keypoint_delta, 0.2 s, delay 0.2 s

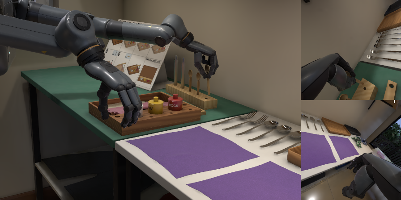R -69 308 894, 0 100 0, 88 0 -48, 55, tips 16 11 124, 27 82 125, 6 83 125, -16 83 121. L 217 336 1465, 18 98 0, -98 18 1, 0, tips 17 -38 123, 24 -51 123, 6 -54 124, -14 -43 57. Base. Camera 1264, 0 29 96, 100 -2 0

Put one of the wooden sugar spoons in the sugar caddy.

R500500500496500502504500498t500500500i500500500m500500500r500500500 L500496501496500500504498500t502487495i500504499m500507497r500501501 B500500500
